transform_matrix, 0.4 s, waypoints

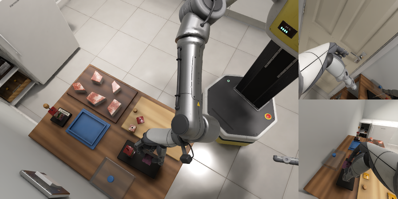R 831 -7 140, 49 21 -85, 40 -92 0, 13, tips 16 30 122, 18 72 124, 7 47 74, -11 45 65. L 582 283 240, 78 -51 -37, -55 -84 2, 104, tips 9 10 133, 25 -112 135, 7 -113 135, -11 -113 131. Camera 862 91 834, -22 -35 -91, -79 61 -5
right matrix: 0.777 0.402 0.485 0.831 0.342 -0.916 0.211 -0.007 0.529 0.002 -0.849 0.140; gripper: 0.013; thumb: 0.016 0.030 0.122; index: 0.018 0.072 0.124; middle: 0.007 0.047 0.074; ring: -0.011 0.045 0.065
left matrix: 0.318 -0.546 0.775 0.582 -0.183 -0.838 -0.514 0.283 0.930 0.022 -0.367 0.240; gripper: 0.104; thumb: 0.009 0.010 0.133; index: 0.025 -0.112 0.135; middle: 0.007 -0.113 0.135; ring: -0.011 -0.113 0.131

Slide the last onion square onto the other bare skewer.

right matrix: 0.777 0.402 0.485 0.831 0.342 -0.916 0.211 -0.007 0.529 0.002 -0.849 0.078; gripper: 0.000; thumb: 0.016 0.034 0.122; index: 0.019 0.068 0.123
left matrix: 0.317 -0.545 0.776 0.582 -0.184 -0.838 -0.514 0.283 0.930 0.020 -0.366 0.240
